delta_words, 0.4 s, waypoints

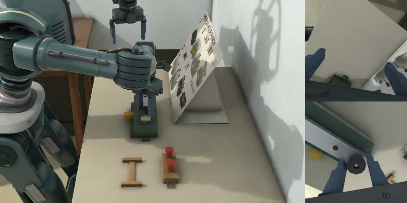R -25 773 1222, 0 100 0, 75 0 -67, 38. L -96 681 1597, -1 100 0, 93 1 37, 110. Base. Camera 1673, 0 52 85, 100 0 0

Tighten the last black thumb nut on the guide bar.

R right 0 ccw 3 close 13 L right 0 B500500500
